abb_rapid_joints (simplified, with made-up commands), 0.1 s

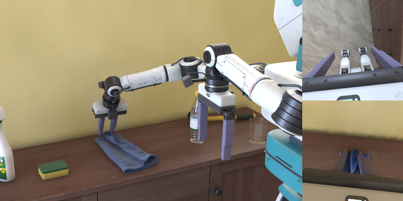R joints 85 64 -98 52 -110 73 -97, 491 -705 36, 1 -43 -90, -100 -3 0, 36. L joints 110 11 -81 94 -69 100 -93, 373 -13 257, 0 0 -100, 0 -100 0, 128. Torso joints 320. Camera 990 1088 835, -34 -88 -34, -93 36 0
T_ROB_R: MoveAbsJ [84.5,63.6,-97.9,51.7,-110.0,73.4,-97.3], v10, fine, tool0;
T_ROB_R: g_MoveTo 36.4;
T_ROB_L: MoveAbsJ [110.3,10.8,-81.4,94.2,-68.9,100.3,-93.0], v10, fine, tool0;
T_ROB_L: g_MoveTo 128.0;
Set_torso [320.4];

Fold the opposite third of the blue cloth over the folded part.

T_ROB_R: MoveAbsJ [84.3,60.4,-97.5,46.5,-109.3,73.1,-99.4], v300, fine, tool0;
